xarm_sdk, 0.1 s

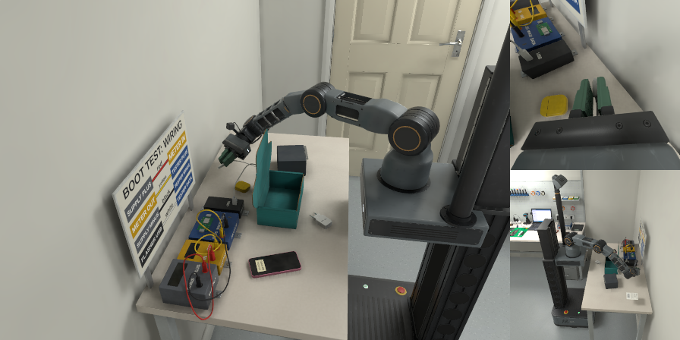R 680 -133 908, 49 78 -39, 87 -46 16, 11. Base. Camera 306 1020 1682, 18 -81 -56, -98 -19 -4
arm.set_servo_cartesian([679.5, -133.4, 908.0, 157.8, -64.8, 82.3])
arm.set_gripper_position(101)
base.move(0.0, 0.0, 0.0)

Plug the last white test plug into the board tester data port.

arm.set_servo_cartesian([675.0, -125.3, 941.9, 134.7, -59.2, 113.3])
arm.set_gripper_position(0)
